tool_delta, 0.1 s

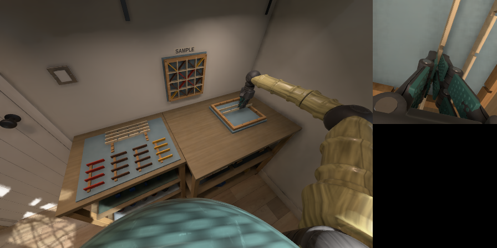R 433 581 789, 1 100 1, -39 -1 92, 5. Base. Camera 1456, 0 70 71, 100 0 0

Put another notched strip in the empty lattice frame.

R501500505500500500495
